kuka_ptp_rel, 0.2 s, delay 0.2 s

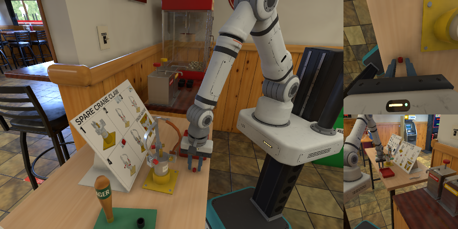R joints -12 37 122 -1 21 -45, 490 90 919, 0 0 -100, 84 -54 1, 26. Torso joints 605. Base. Camera 751 558 1423, -29 -84 -46, -95 32 1

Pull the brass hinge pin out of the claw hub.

PTP_REL {A1 -3.65, A2 -2.83, A3 0.45, A4 -11.13, A5 -0.08, A6 13.75}
